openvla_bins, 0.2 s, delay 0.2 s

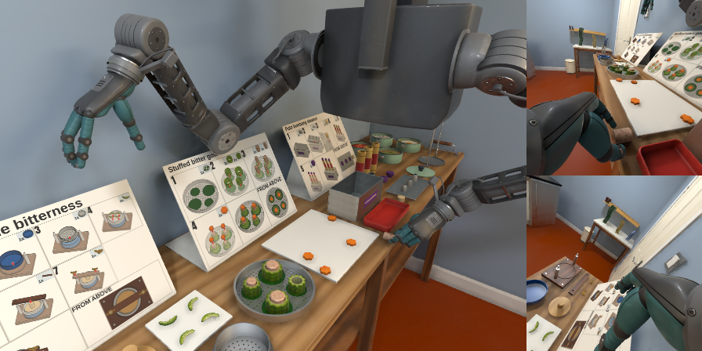R -279 -43 607, 0 92 40, -63 31 -71, 96, tips 15 -12 123, 21 106 124, 4 106 125, -13 107 122. L 399 184 998, -51 55 67, 61 -31 73, 21, tips 15 -22 124, 15 -71 125, 6 -44 74, -10 -40 66. Camera 1427, 0 -92 -40

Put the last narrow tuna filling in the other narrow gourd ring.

128 128 128 128 128 128 255 128 128 128 128 128 128 128 128 128 128 128 128 128 128 128 128 128 128 44 128 123 128 128 132 128 128 128 128 128 128 128
